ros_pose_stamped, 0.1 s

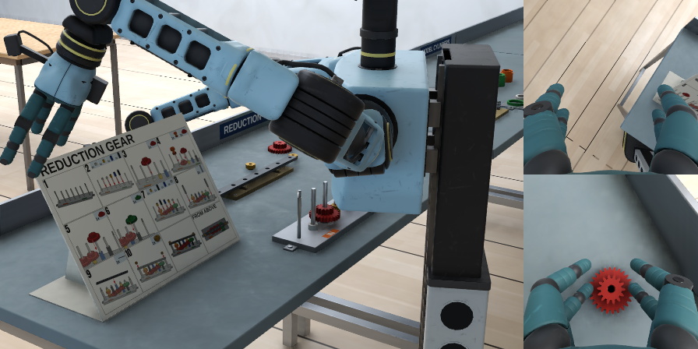R 689 -182 40, 46 45 -77, 71 -71 0, 47, tips 19 -32 131, 19 32 131, -19 32 131, -19 -32 131. L 487 465 402, 47 6 -88, 13 -99 0, 112, tips 19 66 131, 19 -66 131, -19 -66 131, -19 66 131. Base. Camera 19 1449 733, 16 -93 -34, -99 -16 0
right_pose: {position: {x: 0.6890, y: -0.1817, z: 0.0396}, orientation: {x: -0.868, y: -0.359, z: -0.316, w: 0.130}}
right_gripper: {position: 0.0474}
right_thumb: {thumb_x: 0.0186, thumb_y: -0.0316, thumb_z: 0.1308}
right_index: {index_x: 0.0186, index_y: 0.0320, index_z: 0.1308}
right_middle: {middle_x: -0.0186, middle_y: 0.0320, middle_z: 0.1312}
right_ring: {ring_x: -0.0186, ring_y: -0.0322, ring_z: 0.1307}
left_pose: {position: {x: 0.4875, y: 0.4655, z: 0.4017}, orientation: {x: -0.968, y: -0.066, z: -0.242, w: 0.016}}
left_gripper: {position: 0.1117}
left_thumb: {thumb_x: 0.0186, thumb_y: 0.0661, thumb_z: 0.1310}
left_index: {index_x: 0.0186, index_y: -0.0661, index_z: 0.1310}
left_middle: {middle_x: -0.0186, middle_y: -0.0661, middle_z: 0.1310}
left_ring: {ring_x: -0.0186, ring_y: 0.0661, ring_z: 0.1310}
base: {forward: 0.0000, left: 0.0000, turn_left: 0.000}

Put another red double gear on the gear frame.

right_pose: {position: {x: 0.6895, y: -0.1823, z: 0.0378}, orientation: {x: -0.868, y: -0.360, z: -0.316, w: 0.130}}
right_gripper: {position: 0.0282}
right_thumb: {thumb_x: 0.0186, thumb_y: -0.0196, thumb_z: 0.1308}
right_index: {index_x: 0.0186, index_y: 0.0200, index_z: 0.1308}
right_middle: {middle_x: -0.0186, middle_y: 0.0200, middle_z: 0.1312}
right_ring: {ring_x: -0.0186, ring_y: -0.0202, ring_z: 0.1307}
left_pose: {position: {x: 0.4876, y: 0.4654, z: 0.4017}, orientation: {x: -0.968, y: -0.066, z: -0.242, w: 0.016}}
